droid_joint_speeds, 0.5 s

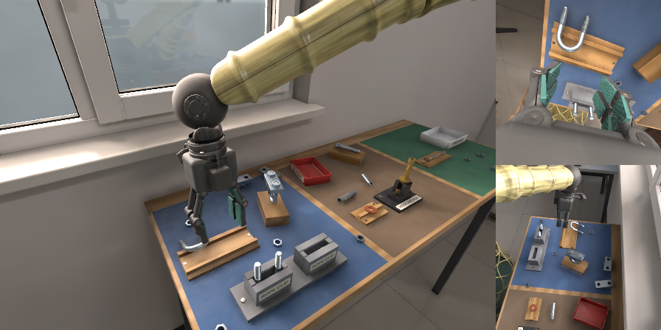R joints 131 7 58 102 -44 -66 59, 606 147 116, -12 -3 -99, 18 -98 0, 68. Torso joints 477. Camera 238 228 465, 80 -31 -51, -36 -93 -1

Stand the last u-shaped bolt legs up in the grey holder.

[-0.49, -0.30, 0.01, -0.92, 0.32, -0.68, -0.40, 0.39, 0.004]
